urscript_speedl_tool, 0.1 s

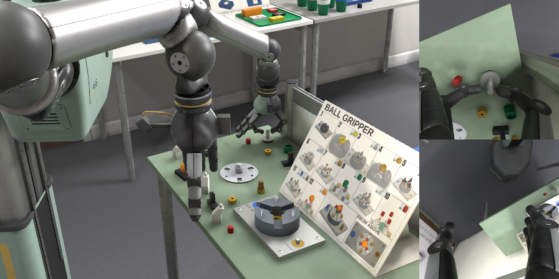R -42 501 794, 0 100 0, 5 0 100, 126, tips 0 -75 145, 23 74 147, 0 74 147, -23 74 147. L 160 865 1689, -1 100 0, 100 1 4, 21, tips 0 21 129, 23 -101 131, 0 -18 131, -23 -101 131. Base. Camera 897, -2 46 89, 100 4 0

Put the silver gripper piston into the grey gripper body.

speedl(in_tool([0.000, 0.000, 0.000, 0.00, 0.00, 0.00]), a=5) # right
rq_move(0) # right
set_thumb([0.000, 0.000, 0.000]) # right
set_index([0.000, 0.000, 0.000]) # right
set_middle([0.000, 0.000, 0.000]) # right
set_ring([0.000, 0.000, 0.000]) # right
speedl(in_tool([0.000, 0.000, 0.000, 0.00, 0.00, 0.00]), a=5) # left
rq_move(221) # left
set_thumb([0.000, -0.034, 0.004]) # left
set_index([0.000, 0.000, 0.000]) # left
set_middle([0.000, 0.031, 0.001]) # left
set_ring([0.000, 0.010, 0.010]) # left
set_base([0.000, 0.000, 0.00])
